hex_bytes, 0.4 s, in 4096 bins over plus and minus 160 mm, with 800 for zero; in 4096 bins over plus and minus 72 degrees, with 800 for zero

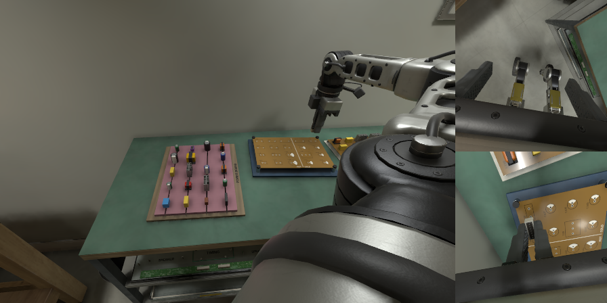R 302 368 572, 0 100 -1, 2 -1 -100, 11. L -339 253 51, 0 100 0, 64 0 77, 110. Base. Head -50 40. Camera 1275, 0 64 77, 100 0 0

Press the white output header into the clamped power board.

8337EF86280C7F980EFFD800800800800800800000800800800800800
